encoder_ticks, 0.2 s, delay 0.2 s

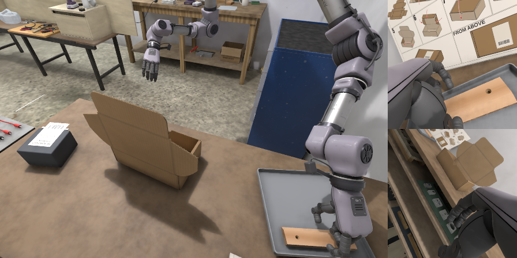R joints -12 6 115 48 -69 -69, 399 -166 61, 29 15 -94, 39 88 26, 41, tips 15 19 125, 23 75 126, 5 75 125, -13 75 122, -34 75 109. L joints -14 50 65 16 -31 74, 344 743 33, 15 0 -99, -47 -88 -7, 31, tips 15 -14 109, 24 -78 110, 5 -44 74, -11 -40 66, -27 -38 59. Torso joints 591. Base. Camera 715 713 561, -39 -61 -69, -85 53 1
1907,2115,3361,2593,1258,1259,41,15,19,125,23,75,126,5,75,125,-13,75,122,-34,75,109,1888,2618,2788,2233,1699,2886,31,15,-14,109,24,-78,110,5,-44,74,-11,-40,66,-27,-38,59,591,0,0,2048

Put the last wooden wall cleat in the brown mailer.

1907,2115,3361,2594,1258,1259,41,15,19,125,23,75,126,5,75,125,-13,75,122,-34,75,109,1916,2596,2753,2226,1713,2860,31,15,-14,109,23,-78,110,5,-44,74,-11,-40,66,-27,-38,59,591,0,0,2048
